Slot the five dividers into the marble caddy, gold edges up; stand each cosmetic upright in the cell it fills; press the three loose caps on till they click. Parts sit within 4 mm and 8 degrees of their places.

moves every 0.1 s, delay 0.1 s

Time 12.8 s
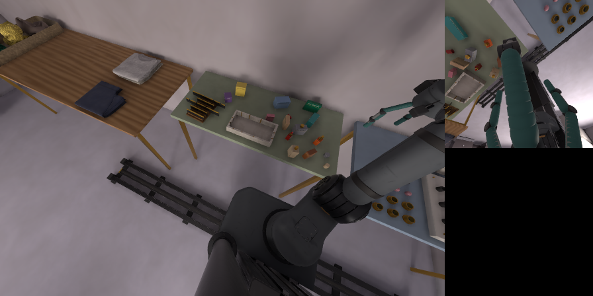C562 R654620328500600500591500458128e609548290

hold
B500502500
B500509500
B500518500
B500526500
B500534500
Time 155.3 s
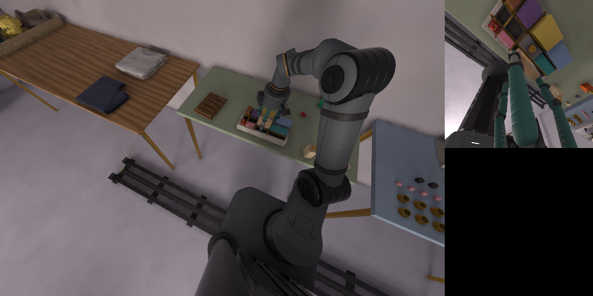C562 R553653367501600500544500590083e563550316

hold
hold
hold
R501503500501499500500
R501507500501499501500
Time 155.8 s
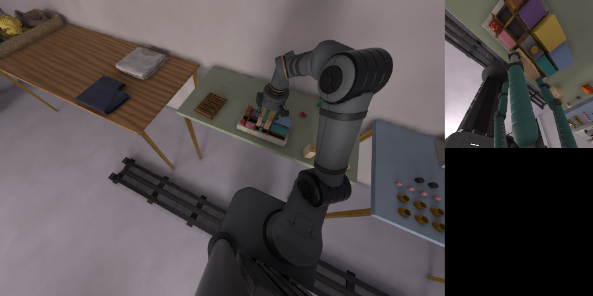C562 R552654367500600500544500590083e563551316

R501512499
R501516499
R500517500
R499515501
R500513500
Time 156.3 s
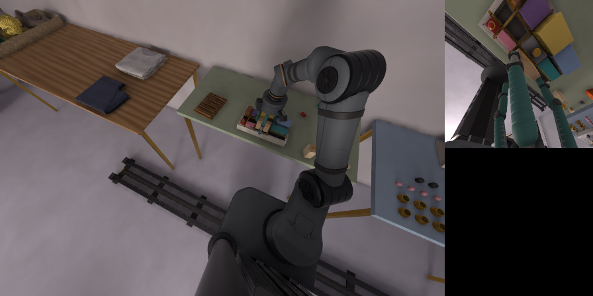C562 R553661366499600500544500590083e564553318

R500512500
R500512500
R500513500
R500515500
R500514500
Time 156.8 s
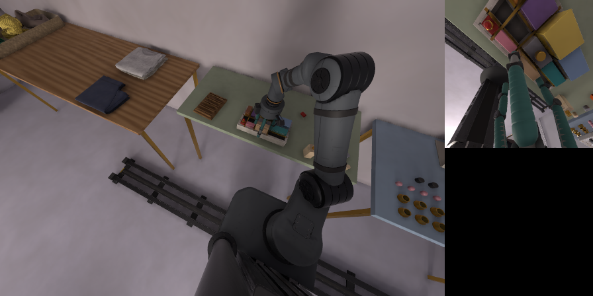C562 R553669366499600500544500590083e563556322

R500508500
hold
hold
R501501500500500500510
R501501500500500500508
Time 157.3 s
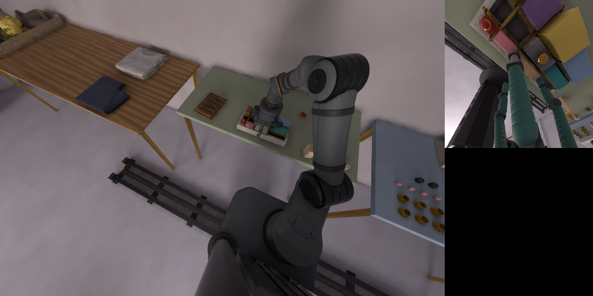C562 R553671367500600501544499590083e563557324

R500500500
hold
hold
R500500500
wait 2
R500490500
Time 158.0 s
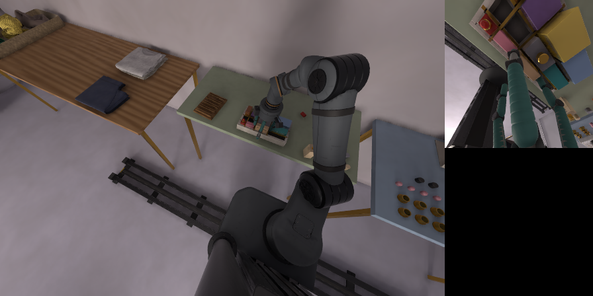C562 R553671366500600501544499590091e563557323

R501480500500500500460
R509474499500501500460
R519475498500502500460
R534481497499504500460
R545489496499506500460
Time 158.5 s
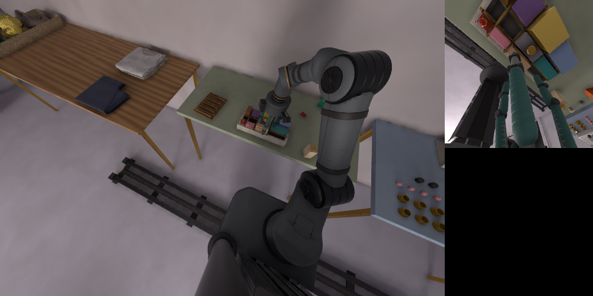C562 R557661366499600501545499589077e566553318

R552495496500507500460
R551498496500506500500
R551499496499506500500
R551500496499506500500
R551501495500506500500
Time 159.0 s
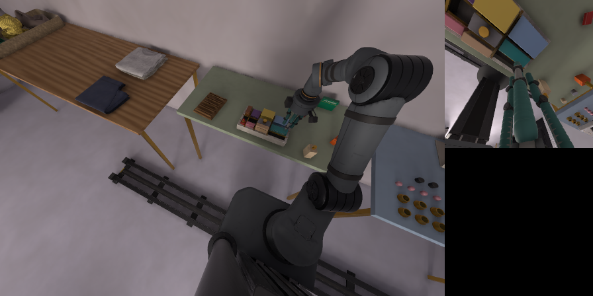C562 R586658364499600500556500583029e581552314

R552501495500507499500
R551501496500507499500
R551501496500506499500
R551501495500506499500
R552501495500507499500
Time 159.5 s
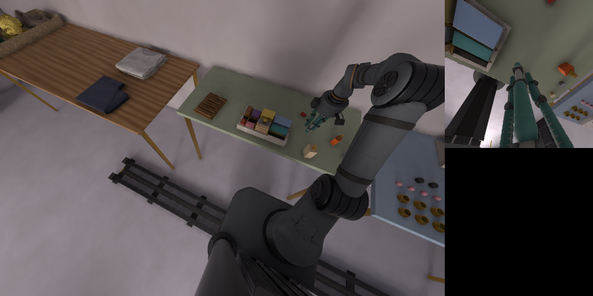C562 R614659361499600500565500576029e596555313

R551501496500507500500
R551501496500506500500
R551502496500506499500
R551503496500506499500
R549505496500506499500
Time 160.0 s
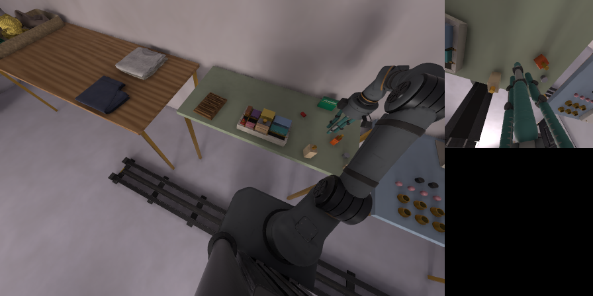C562 R642659359499600500574501567029e611563313

R545508496500506499500
R534510497500504499500
R521511499500503499500
R509507500
hold
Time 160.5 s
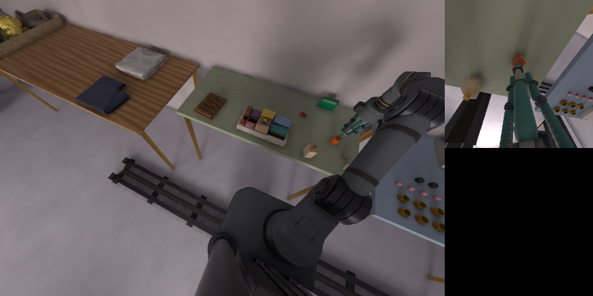C562 R660664357499600499579502561029e623575315

R500500500
hold
hold
R500503501501498500500
R501506501501497500500
